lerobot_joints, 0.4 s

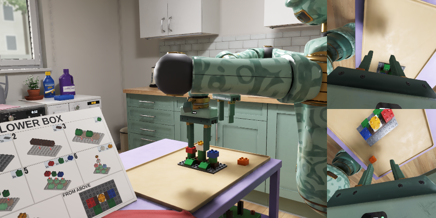R joints 112 31 -98 113 -113 102 -11, 433 -97 175, 0 0 -100, 87 -50 0, 47. L joints 106 42 -98 121 123 -102 13, 422 154 136, 1 1 -100, 99 -13 0, 47. Torso joints 272. Base. Camera -2 983 401, 55 -82 -16, -83 -55 -3
{"right_j1.pos": 112.4, "right_j2.pos": 30.7, "right_j3.pos": -97.5, "right_j4.pos": 113.4, "right_j5.pos": -113.0, "right_j6.pos": 102.3, "right_j7.pos": -10.5, "right_grip.pos": 43, "left_j1.pos": 106.0, "left_j2.pos": 42.0, "left_j3.pos": -97.7, "left_j4.pos": 120.9, "left_j5.pos": 123.0, "left_j6.pos": -102.2, "left_j7.pos": 12.8, "left_grip.pos": 43, "t1.pos": 271.8, "forward.pos": 0.0, "left.pos": 0.0, "turn_left.pos": 0.0}

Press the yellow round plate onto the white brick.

{"right_j1.pos": 112.6, "right_j2.pos": 30.9, "right_j3.pos": -97.6, "right_j4.pos": 113.6, "right_j5.pos": -112.8, "right_j6.pos": 102.6, "right_j7.pos": -10.8, "right_grip.pos": 43, "left_j1.pos": 106.0, "left_j2.pos": 41.9, "left_j3.pos": -97.7, "left_j4.pos": 120.9, "left_j5.pos": 123.0, "left_j6.pos": -102.2, "left_j7.pos": 12.9, "left_grip.pos": 43, "t1.pos": 271.8, "forward.pos": 0.1, "left.pos": 0.1, "turn_left.pos": 0.0}
